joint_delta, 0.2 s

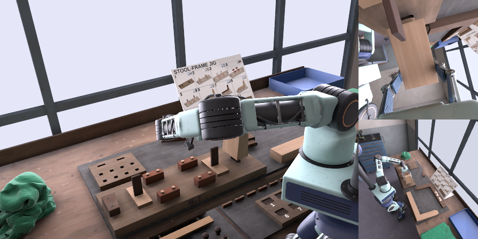R joints -67 77 -64 105 2 77 116, 357 -74 190, -42 -88 -23, 90 -43 1, 89. Torso joints 376. Base. Camera -125 884 731, 55 -72 -43, -81 -58 -7

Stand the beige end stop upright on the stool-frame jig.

R503500502504503492500488 B500500500
